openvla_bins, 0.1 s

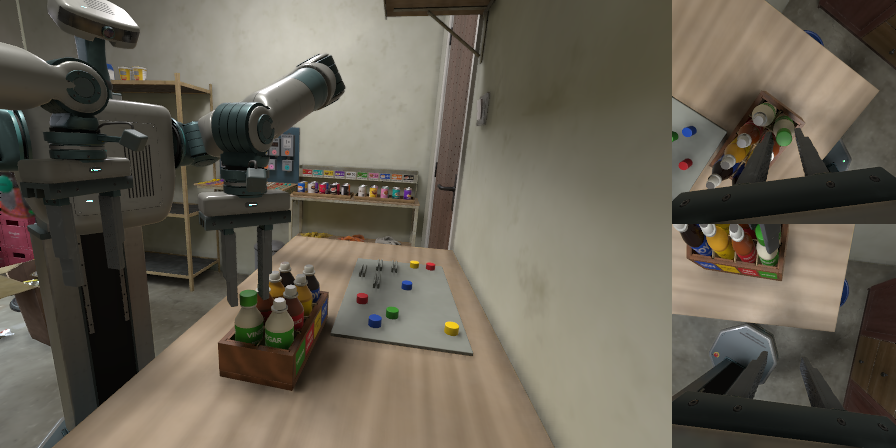R -368 69 502, -4 97 24, -22 22 -95, 60. L -143 114 534, -4 97 24, -84 10 -53, 40. Base. Camera 1180, 4 -97 -24

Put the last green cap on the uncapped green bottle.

128 128 128 128 128 128 119 128 125 127 128 128 128 79 128 128 128
